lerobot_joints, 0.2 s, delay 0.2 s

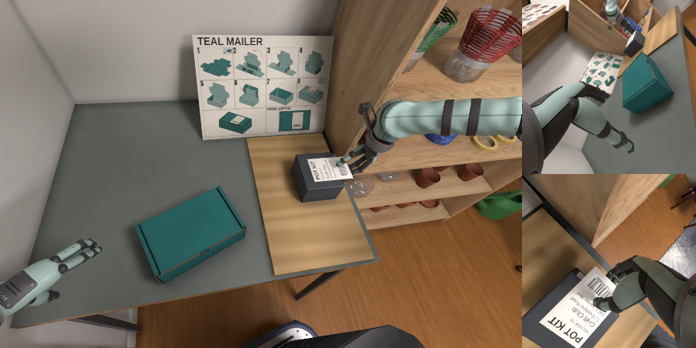R joints 83 68 -102 89 120 -65 156, 508 -289 92, 18 65 -74, -20 -71 -67, 33, tips 13 17 104, 18 62 105, 3 62 105. L joints 16 37 21 95 114 -102 -31, 470 361 152, 31 -21 -93, -44 83 -34, 81, tips 12 9 104, 18 -88 104, 4 -88 105. Torso joints 315. Base. Camera 253 164 654, 47 -32 -82, -43 -90 11
{"right_j1.pos": 83.0, "right_j2.pos": 67.7, "right_j3.pos": -101.7, "right_j4.pos": 89.2, "right_j5.pos": 119.9, "right_j6.pos": -65.4, "right_j7.pos": 156.5, "right_grip.pos": 41, "right_thumb_x.pos": 13.0, "right_thumb_y.pos": 16.8, "right_thumb_z.pos": 104.3, "right_index_x.pos": 17.5, "right_index_y.pos": 61.8, "right_index_z.pos": 105.2, "right_middle_x.pos": 3.3, "right_middle_y.pos": 62.4, "right_middle_z.pos": 105.1, "left_j1.pos": 16.3, "left_j2.pos": 37.1, "left_j3.pos": 20.6, "left_j4.pos": 94.9, "left_j5.pos": 114.0, "left_j6.pos": -102.4, "left_j7.pos": -31.4, "left_grip.pos": 100, "left_thumb_x.pos": 12.4, "left_thumb_y.pos": 8.7, "left_thumb_z.pos": 103.8, "left_index_x.pos": 17.8, "left_index_y.pos": -88.3, "left_index_z.pos": 104.3, "left_middle_x.pos": 3.9, "left_middle_y.pos": -88.3, "left_middle_z.pos": 105.3, "t1.pos": 314.8, "forward.pos": 0.0, "left.pos": 0.0, "turn_left.pos": 0.0}

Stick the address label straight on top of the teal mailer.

{"right_j1.pos": 83.3, "right_j2.pos": 67.7, "right_j3.pos": -101.7, "right_j4.pos": 89.3, "right_j5.pos": 120.1, "right_j6.pos": -65.7, "right_j7.pos": 156.7, "right_grip.pos": 29, "right_thumb_x.pos": 13.0, "right_thumb_y.pos": 21.8, "right_thumb_z.pos": 104.3, "right_index_x.pos": 17.6, "right_index_y.pos": 56.8, "right_index_z.pos": 105.2, "right_middle_x.pos": 3.3, "right_middle_y.pos": 57.4, "right_middle_z.pos": 105.1, "left_j1.pos": 16.3, "left_j2.pos": 37.1, "left_j3.pos": 20.6, "left_j4.pos": 94.8, "left_j5.pos": 113.9, "left_j6.pos": -102.4, "left_j7.pos": -31.4, "left_grip.pos": 100, "left_thumb_x.pos": 12.6, "left_thumb_y.pos": 8.8, "left_thumb_z.pos": 104.0, "left_index_x.pos": 17.8, "left_index_y.pos": -87.7, "left_index_z.pos": 104.3, "left_middle_x.pos": 3.9, "left_middle_y.pos": -88.1, "left_middle_z.pos": 105.4, "t1.pos": 314.8, "forward.pos": -0.1, "left.pos": -0.2, "turn_left.pos": 0.0}
